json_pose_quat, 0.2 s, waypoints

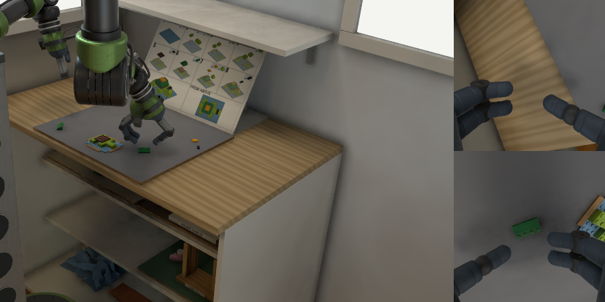R 393 -28 31, 10 14 -98, -52 85 7, 38, tips 0 -28 129, 12 27 131, -12 27 130. L 401 311 141, 45 21 -87, -47 -77 -43, 31, tips 0 23 127, 12 -25 129, -12 -25 129. Base. Camera -642 -1063 779, 71 53 -46, 62 -78 8
{"right": {"position": [0.393, -0.028, 0.031], "rotation": [0.070, -0.269, 0.959, 0.056], "gripper": 0.038, "thumb": [0.000, -0.028, 0.129], "index": [0.012, 0.027, 0.131], "middle": [-0.012, 0.027, 0.130]}, "left": {"position": [0.401, 0.311, 0.141], "rotation": [0.175, -0.921, 0.290, -0.191], "gripper": 0.031, "thumb": [0.000, 0.023, 0.127], "index": [0.012, -0.025, 0.129], "middle": [-0.012, -0.025, 0.129]}, "base": [0.000, 0.000, 0.000]}

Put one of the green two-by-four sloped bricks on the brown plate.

{"right": {"position": [0.393, -0.027, 0.030], "rotation": [0.070, -0.269, 0.959, 0.055], "index": [0.012, 0.026, 0.131]}, "left": {"gripper": 0.038, "thumb": [0.000, 0.028, 0.129], "index": [0.012, -0.027, 0.131], "middle": [-0.012, -0.027, 0.130]}}
